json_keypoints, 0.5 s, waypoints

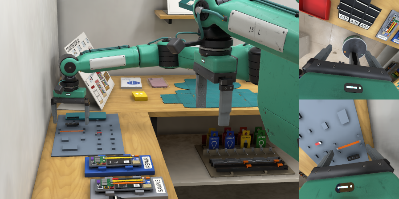R 641 -623 48, -1 -1 -100, 94 -35 -1, 106. L 449 202 333, 0 0 -100, 0 -100 0, 110. Camera 845 1102 649, -27 -92 -29, -96 28 1
{"right": {"points": [642.4, -622.6, 167.6, 582.1, -601.4, 48.0, 700.6, -645.4, 47.3]}, "left": {"points": [449.0, 201.5, 453.2, 448.8, 136.8, 333.1, 448.7, 266.8, 333.3]}}

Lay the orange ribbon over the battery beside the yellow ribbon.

{"right": {"points": [654.4, -553.4, 140.5, 580.2, -602.1, 38.0, 703.6, -629.2, 39.4]}, "left": {"points": [448.7, 201.9, 452.8, 448.7, 136.9, 332.8, 448.6, 266.9, 332.8]}}
